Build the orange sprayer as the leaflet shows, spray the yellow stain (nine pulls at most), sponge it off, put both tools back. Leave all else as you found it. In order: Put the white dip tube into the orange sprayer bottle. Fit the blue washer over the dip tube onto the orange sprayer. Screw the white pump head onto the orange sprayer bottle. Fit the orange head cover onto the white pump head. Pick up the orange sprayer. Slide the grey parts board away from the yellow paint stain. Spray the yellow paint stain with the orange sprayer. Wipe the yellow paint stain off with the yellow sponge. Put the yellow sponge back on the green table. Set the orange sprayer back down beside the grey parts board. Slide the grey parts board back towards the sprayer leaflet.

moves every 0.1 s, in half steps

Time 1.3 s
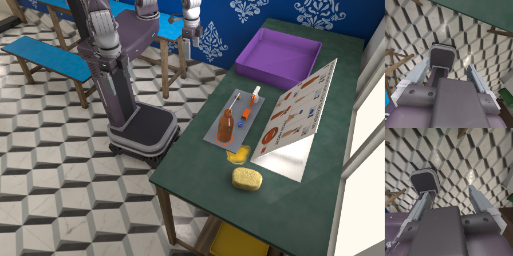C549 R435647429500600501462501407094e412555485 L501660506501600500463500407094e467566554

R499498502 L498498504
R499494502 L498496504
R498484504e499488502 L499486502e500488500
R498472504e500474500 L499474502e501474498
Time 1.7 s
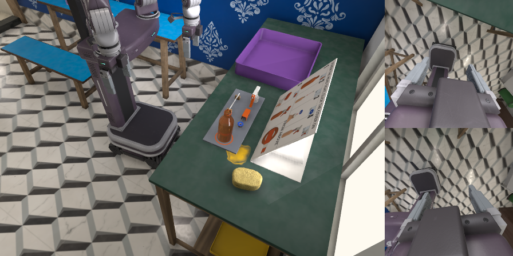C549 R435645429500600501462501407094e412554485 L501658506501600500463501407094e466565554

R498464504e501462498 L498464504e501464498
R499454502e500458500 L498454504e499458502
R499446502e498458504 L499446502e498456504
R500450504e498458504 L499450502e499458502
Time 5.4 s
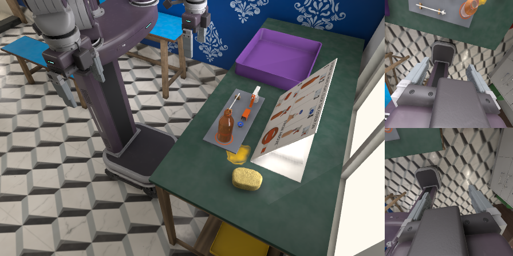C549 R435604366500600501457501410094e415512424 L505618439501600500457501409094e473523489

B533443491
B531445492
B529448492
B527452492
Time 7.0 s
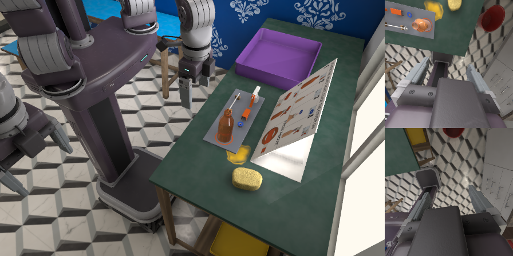C549 R431604314500600501452501412094e414512372 L505617383501600500453501412094e476523435

hold
hold
hold
hold
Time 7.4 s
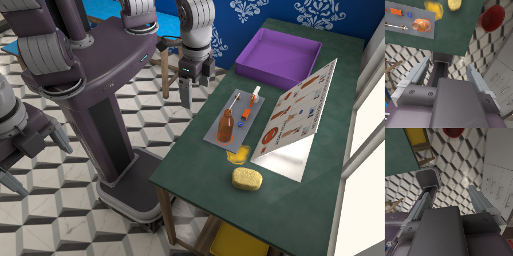C549 R431604314500600501452501412094e414512372 L505617384501600500453500412094e476523435

E510503
E532509
E563517
E595525
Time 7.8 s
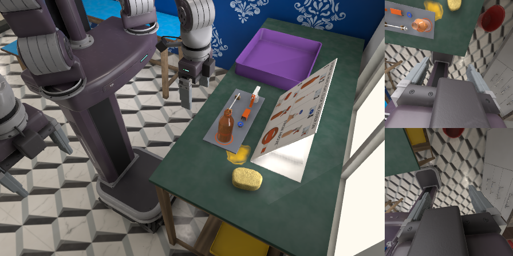C549 R431604314500600501452501412094e414512372 L505617383501600500453501412094e476523435

E623532
E641537
E649539
E645539
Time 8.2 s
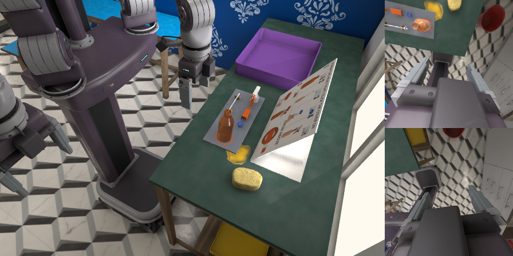C549 R431604314500600501452501412094e414512372 L505617383501600500453501412094e476523435

E631535
E606528
E574519
hold
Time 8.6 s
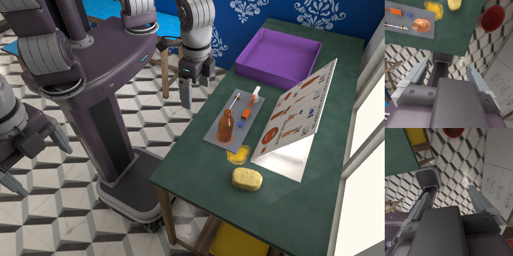C549 R431604314500600501452501412094e414512372 L505617383501600500453501412094e476523435

hold
hold
hold
hold
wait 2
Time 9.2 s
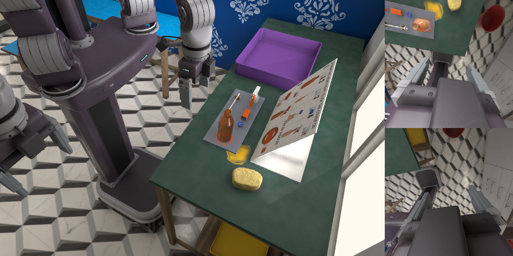C549 R431604314500600501452501412094e414512372 L505617383501600500453501412094e476523435

R532514536502514500460 L528510542500520496466
R566528570502530500460 L556522580500540490500
R580532584502534500460 L566524594498546488500
R580532584504534500469 L566524594498546490500
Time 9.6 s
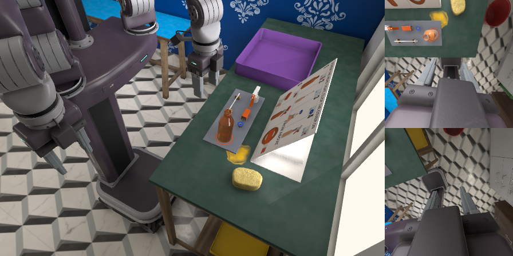C549 R443609325499600502438501422052e417512376 L515622397506600499434503425060e479521441

R576534582506534500500 L562524590498546488500
R576536578506534498500 L562524586496546488500
R576536578504534496500 L562524588496548488500
R578534580504534496500 L562524588496546488500
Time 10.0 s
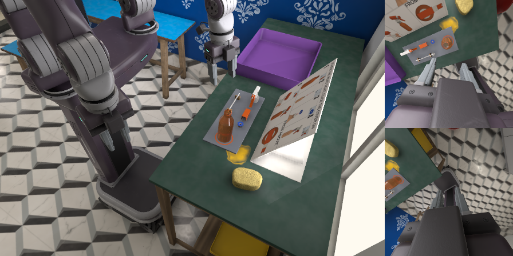C549 R458616340499600504422502438030e424513377 L527627414511599493414506449060e484520450

R578534582506534498500 L564524590494546490500
R578532582506534496500 L564524588494546490500
R578534582504534496500 L562524588494546490500
R578534582504534496500 L562524588494546490500
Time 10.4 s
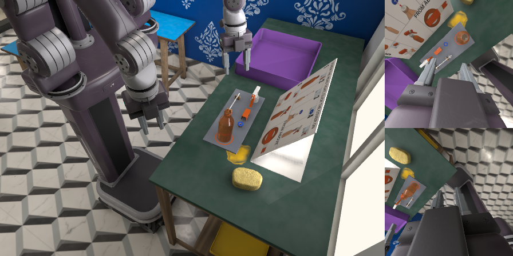C549 R478625360502600507407504464030e434517379 L542633435514598483402511487060e493523460

R574534582506534496500 L560524588492546492500
R572534584506534496500 L560524586490546492500
R568536586504534494500 L560524586490546492500
R564536590504534494500 L560524586490546494500
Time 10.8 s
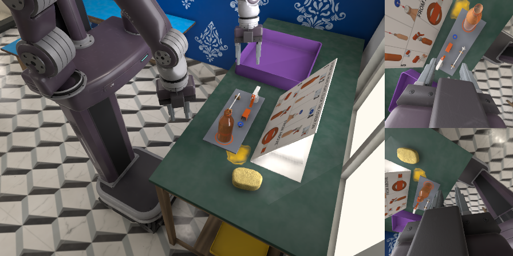C549 R492632376505600508401506486030e447522384 L554638452511595472403516517060e505531473

R562536590506534496500 L558524586490546496500
R560538592506534496500 L554522580492544496500
R558538592504534494500 L532514548496526496500
R556538592504534494500
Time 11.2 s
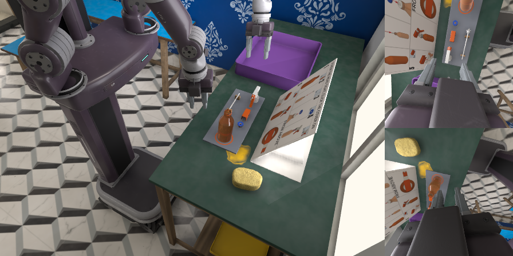C549 R508642399510599508402508515030e459530393 L567644471502593463414520547060e515543484

R554536590504534494500 L496496498500500498500
R554536590504534494500
R556538590504532496500 L498498500
R560540592504528496500
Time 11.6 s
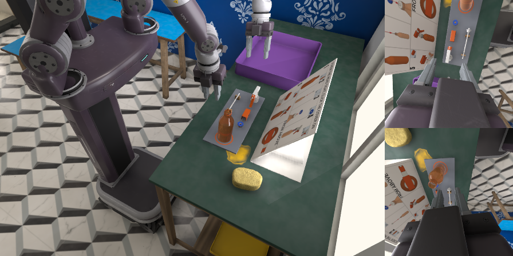C549 R520651418514599506409510540030e468540405 L567644470503593463414521547060e515543484

R556546588502518496500
R552554582502510496500
R544572564
R534590542
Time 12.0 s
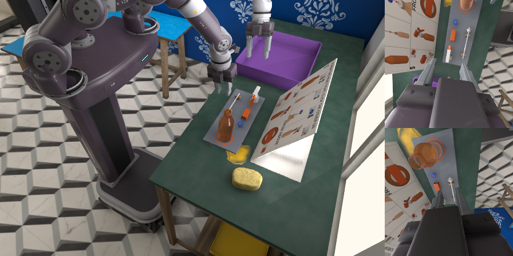C549 R532664436515599505413511548030e476557416 L567644471503593463414521547060e515543484

R526604524
R518602512
R510562504
R502520500
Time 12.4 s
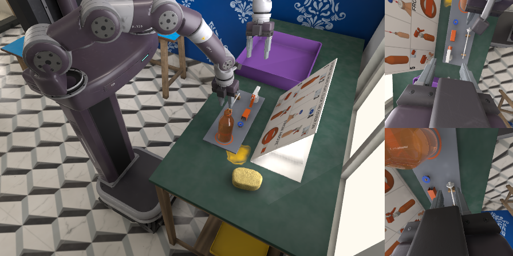C549 R537684439515599506413511548030e481577419 L567644471503593463414521547060e515543484

hold
hold
hold
hold
hold
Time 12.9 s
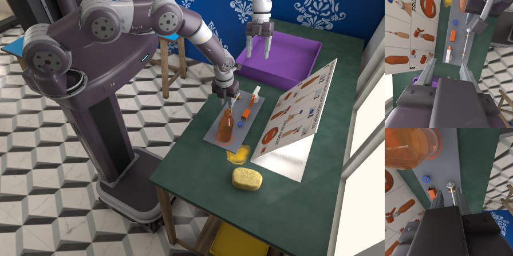C549 R537684439516599506413511548030e481577419 L567644471503593463414521547060e515543484

hold
hold
R496496498 L494494498
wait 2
R496498500
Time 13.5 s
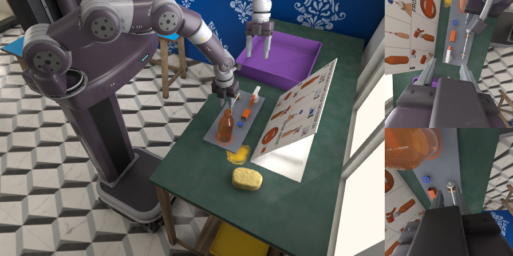C549 R537684439516599506413511548030e481576419 L566643470503593463414521547060e515542484

hold
R496502500
R494528494
R492558488500498498500
R496564492
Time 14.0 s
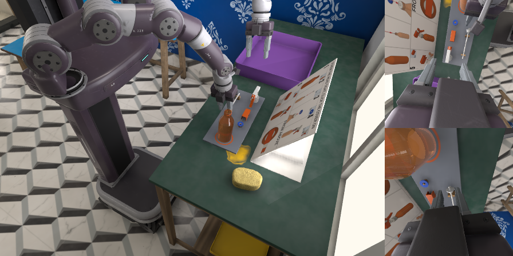C549 R536690438516598506413512547030e482582419 L566643470503593463414521547060e515542484

R502552498
R502536502
R500522502
R498510500
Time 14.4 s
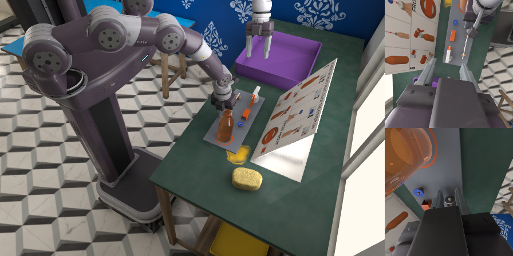C549 R537700438516598506413512547030e482591419 L567644470503593463414521547060e515542484

R498500498500500500476
hold
R498498500
hold
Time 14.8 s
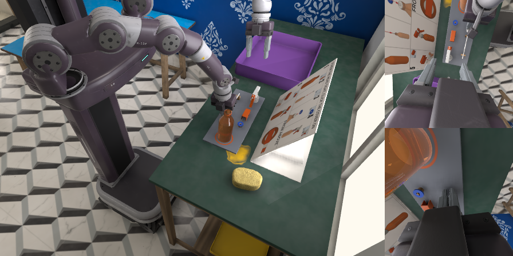C549 R537700438516598506413512547007e482592419 L567644470503593463414521547060e515542484

hold
hold
Re504498504
hold
R498480498
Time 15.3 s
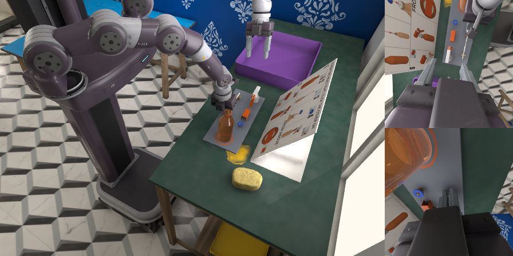C549 R537700438516598506413512547007e483591419 L567644470503593463414521547060e514543484

R498456498500498498500
R500424500498482488500
R500398502498462478500e492390498 Le502504500
R502384502496452472500e496432500 Le508496502
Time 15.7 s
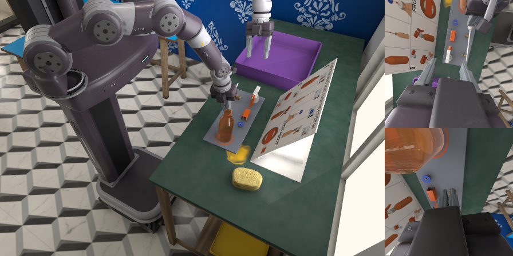C549 R537685438524597508408520534007e482574419 L567644470502593463414521547060e514543484

R502382500494450470500
R500380496490450468500
R500382492488452466500
R498406492490460472500
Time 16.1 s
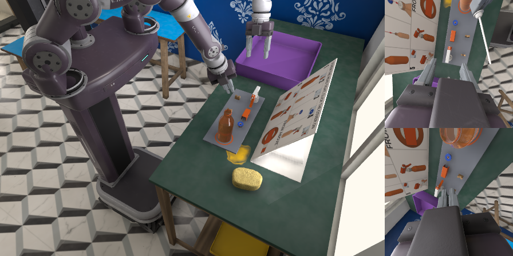C549 R538662438541590514409541502007e472552415 L566644470502593463414521547060e515542484

R498434492490472480500
R500450490490480484500
R500454488490482484500
R498454488490482482500
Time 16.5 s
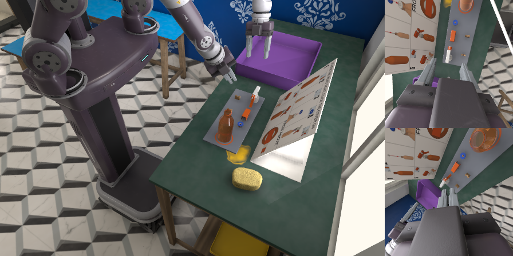C549 R539646436553583518420556478007e466544412 L567644470502593463414521547060e515542484

R494438480484476474500
R494422470476468464500
R492422462472464460500
R492430460470466460500 L494498496
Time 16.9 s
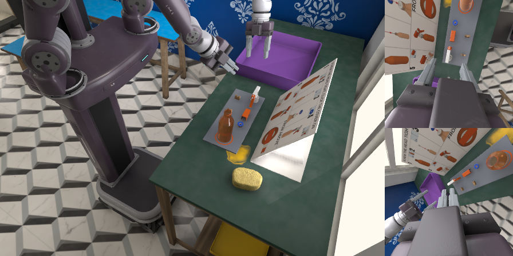C549 R538631430568571519444567451007e457534407 L566643470503593463414521547060e515542484

R494444458466470460500 L480500470
R494458458462474460500 L462500440
R492468458460476458500 L452500426
R492480460458478458500 L450500426
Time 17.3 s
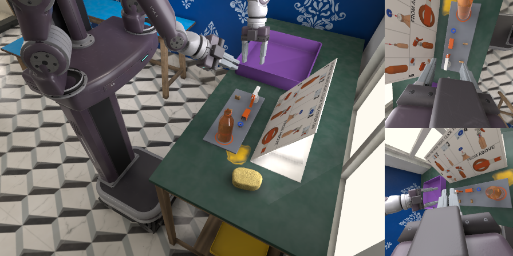C549 R537621421583553518478561424007e452531402 L560644459503593463414521547060e512538478

R492488464456482460500 L450502426500498502500
R494492468456484460500 L452502430
R494492472454486462500 L470500456500500500500
R494492476452488462500 L488498484
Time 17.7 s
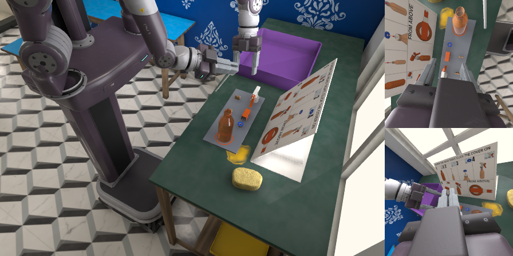C549 R535619414594532516504534406007e454536400 L551645445503593464414521546060e508535470

R496492484452490462500
R498492492454492464500
R498494496470496476500
hold
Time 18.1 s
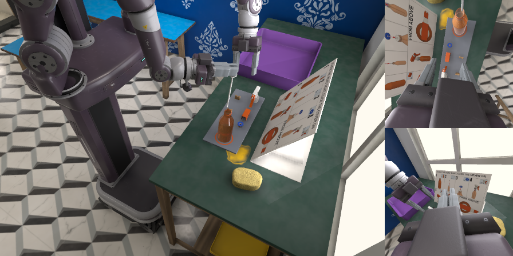C549 R535618411598513514515500401007e458544400 L551645445503593464414521546060e508535470

R496498498
hold
hold
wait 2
R496514494 L500528480508500500482
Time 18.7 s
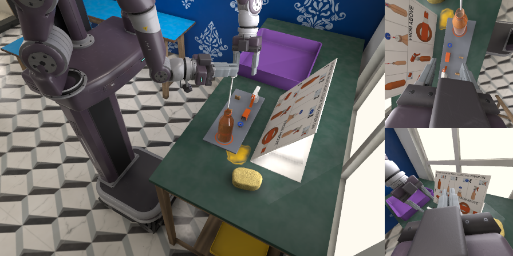C549 R535618411598513514514500401007e458544400 L551645445503593463414521546060e508535470

R496530490 L504556462518498502500
R498538490500500498500 L508566454520498502500
R498546496 L508566456520498500500
R496560500 L504568460520498500500
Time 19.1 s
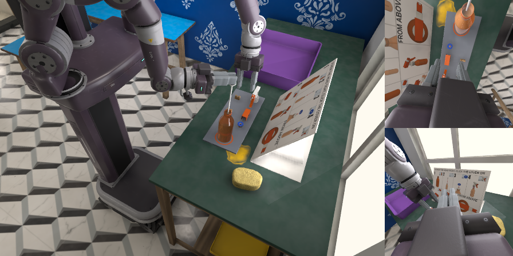C549 R535626410598512514514500401007e463552400 L554659436501597477413512548042e515545459

R496572502 L502568464518498500500
R496578500 L498572470518498500500
R496580498 L494576476520498500500
R496580498 L492576482520498500500
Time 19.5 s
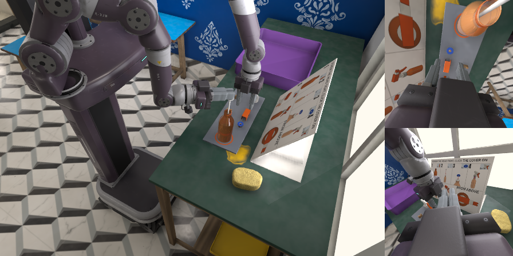C549 R535643410598512514514500401007e470568401 L554675430500600492412504548042e519558448

R496576500 L490572488518498500500
R496546500 L492544494
L494512500
hold
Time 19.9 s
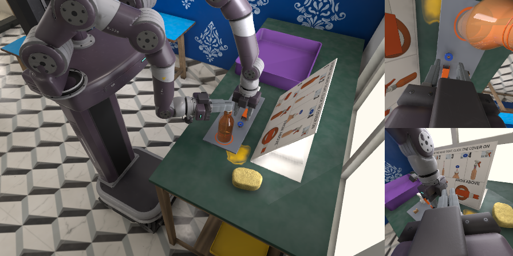C549 R535654410598512514514500401007e472579401 L553686428500600500412500547042e521568443

L496496500502500500500
hold
L500498498500500500500
L498498500
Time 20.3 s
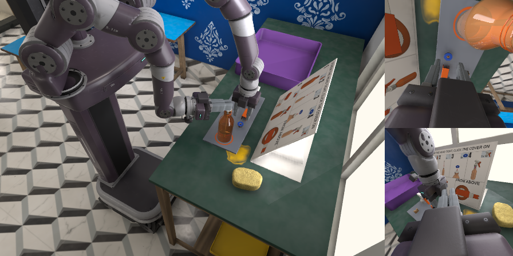C549 R535654410598512514514500401007e472578401 L553686428500600501412500547042e521568443

hold
hold
L498498500
hold
hold
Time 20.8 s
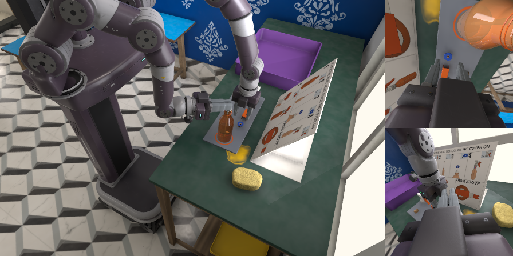C549 R535654410598512514514500401007e472578401 L553686428500600500412500547042e521568443

hold
L500498500
hold
hold
hold
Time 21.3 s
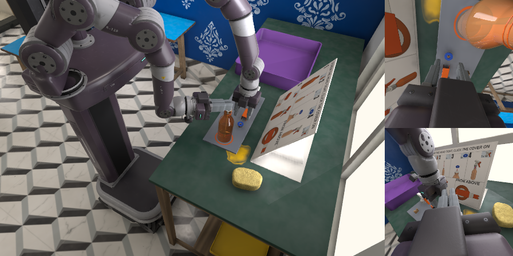C549 R535654410598512514514500401007e472578401 L553686428500600500412500547042e521568443

R498508506 L498520498
R498518510 L498542498
R498518506 L498548498
R498514502 L500542498
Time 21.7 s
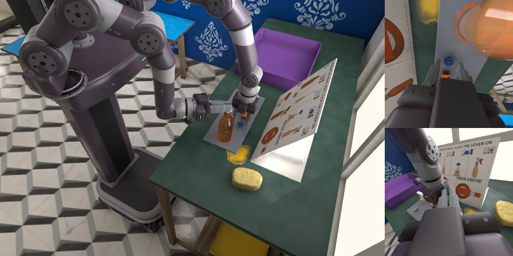C549 R535658411598512514514500401007e472581402 L553694428499600500412499547042e522575442

R496512502 L498528498
R496510502 L498516498
R496506500 L496506500
R496506500500500502521 L498500500498500498479
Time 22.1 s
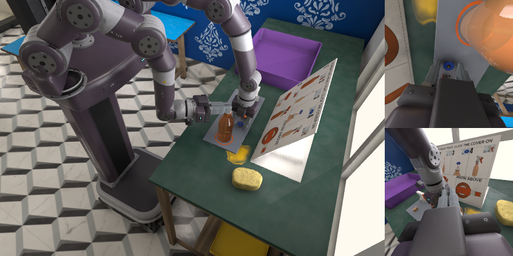C549 R535659411598511514514500401007e472584403 L553698428500600500412500547042e523579442

hold
hold
hold
R490498498500500500540
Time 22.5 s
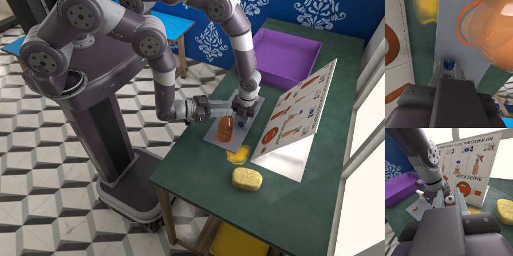C549 R535660411598512514514500401028e472584403 L553698428500600499412501547025e523579442

R460500494498500504540
R434508490498500510523 L496492500
R438536492498500516500 L496458500
R460566494498500520500 L498422500
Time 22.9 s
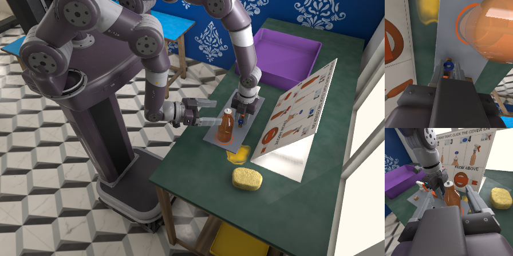C549 R523666410597522514514499401080e471583403 L553692428501600499412501547025e522575442

R480582496498500522500 L500406500
R494586498496500522500 L498404500502498502500
R508584500496500522500 L498406500502486502500
R520576502498500522500 L498408498500470502500
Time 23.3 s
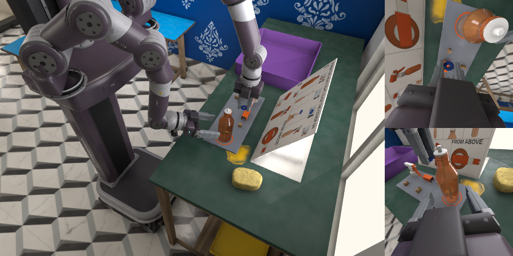C549 R524685410592537513514500401080e472593403 L553671428501600500408501540025e518558444

R534548506498500516500 L494414496500452502500
R546520508498500508500 L488420492500436502500
R546506506 L474432480500430502500
R536502504500500502460 L458446468502428502500
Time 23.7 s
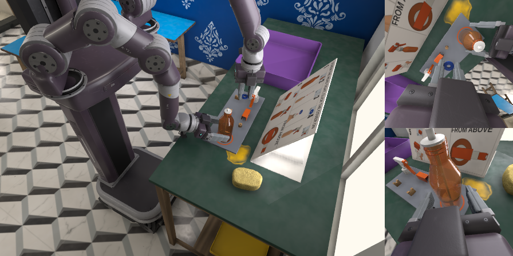C549 R534690411590542513514500401078e474597403 L550656425501600500400500493025e511545445

R518500502 L446468458502428502500
L440486450500428500500
L438498448500430500500
L440502452498434502500
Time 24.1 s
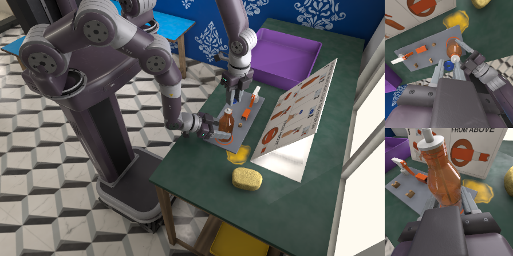C549 R535691411589543513514500401055e475597403 L537653414501600500418501443025e503540439

L462500472498460502500
L486498492500486500500
hold
hold
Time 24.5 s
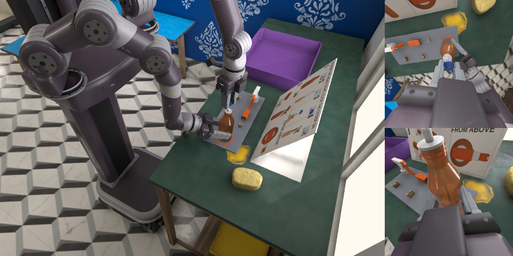C549 R535691411589543513514500401055e475597403 L534653412500600500426500433025e501540437

hold
hold
hold
L500516502
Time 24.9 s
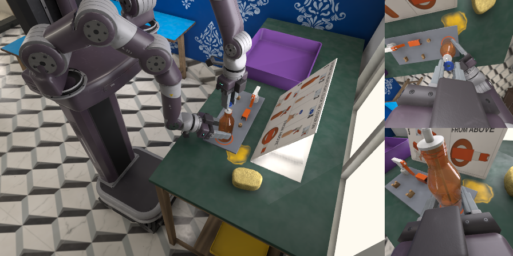C549 R535691411589543513514500401055e475597403 L534654412500600500425500433025e501540437

L504534504
L504530502
L500520500
L498514502
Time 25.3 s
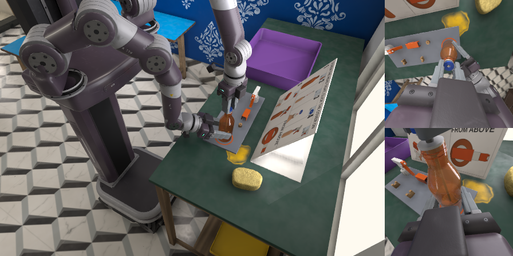C549 R535691411589543513514500401055e475597403 L535660412500600500425500433025e504545436

L496512502
hold
L498500500500500500515
hold
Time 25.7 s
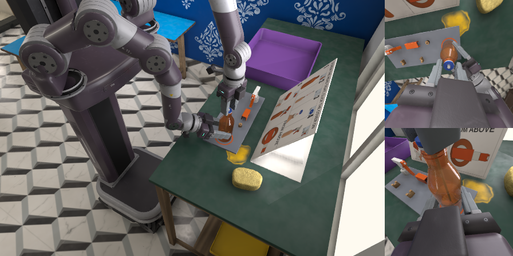C549 R535691411589543513514500401055e475597403 L535662412500600500425500433040e504546435

hold
hold
L498494502500498500500
L508464514500490500500
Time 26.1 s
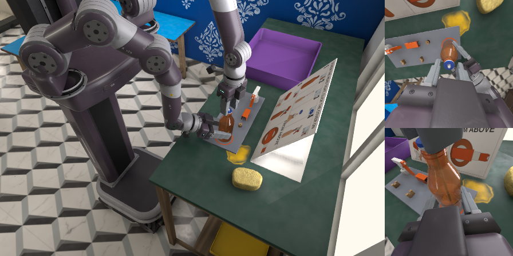C549 R535691411589543513514500401055e475597403 L535661413500600500427500432040e504546435

L522440532500478500500
L536458554500456500500
L548490572500434500500
L556506578500426500500
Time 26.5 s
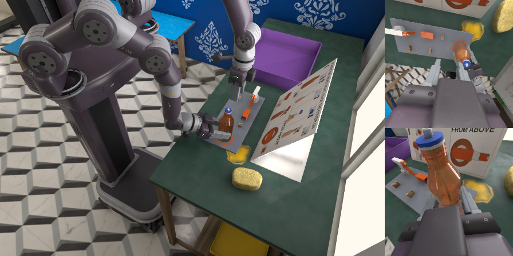C549 R535691411589543513514500401055e475597403 L545654426500600499458499409040e506541444

L556508580502424500500
L554506580502424500500
L554506580500424500500
L556508580502424498500
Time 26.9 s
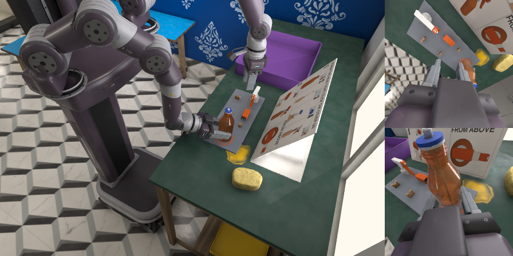C549 R535691411589543513514500401055e475597403 L556656442499600499507499400040e514544455

L556508580502424500500
L554508578502424500500
L554510578502424498500
L550522572502424498500
